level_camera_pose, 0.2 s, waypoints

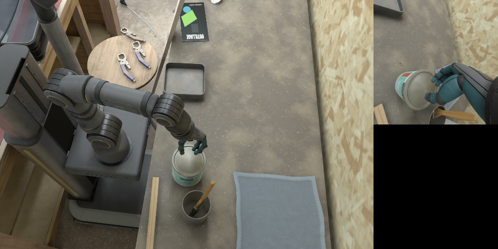R 31 841 345, -19 93 -32, 91 29 30, 28, tips 12 19 104, 18 60 105, 3 59 105. Camera 1015, 3 89 46, 100 -3 0
R508710336481593468591529530028t500500500i500500500m500500500

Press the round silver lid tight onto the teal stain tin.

R508713334492599489598510517028
